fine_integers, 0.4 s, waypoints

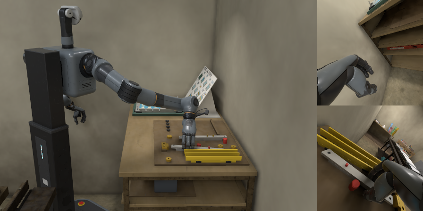R 234 -697 909, -1 0 -100, -87 -49 1, 34, tips 17 22 124, 26 72 124, 6 72 124, -15 72 121. L 291 261 788, 1 0 -100, -100 0 -1, 30, tips 17 -24 124, 26 -70 125, 6 -70 125, -13 -41 66. Base. Camera -1003 -1460 1597, 75 59 -31, 62 -78 1
23360,-69731,90935,27128,-15787,-90,3381,1717,2169,12354,2581,7192,12449,560,7208,12438,-1481,7196,12139,29068,26093,78752,-22183,22202,-70,2979,1651,-2370,12383,2562,-7007,12489,560,-6992,12486,-1314,-4059,6648,0,0,0

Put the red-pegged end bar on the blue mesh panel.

23348,-69719,90945,27127,-15789,-87,2143,1722,2844,12354,2559,6561,12452,560,6435,12446,-1457,6934,12054,29061,26106,78751,-22184,22202,-73,2998,1657,-2351,12384,2553,-7012,12487,560,-6981,12440,-1336,-4071,6597,-2,-2,-2
